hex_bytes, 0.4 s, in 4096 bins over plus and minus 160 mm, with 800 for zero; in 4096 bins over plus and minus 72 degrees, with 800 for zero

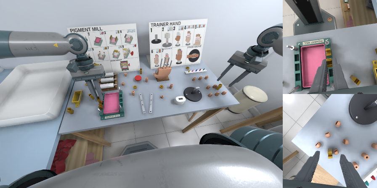R 509 425 391, 0 100 0, -70 0 72, 56. L -227 425 271, 6 93 -35, -99 0 -17, 14. Camera 500, 0 82 57, 100 0 0

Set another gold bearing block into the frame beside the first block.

7FC7FA8038008008008FF7FA7FA801800800800FFF
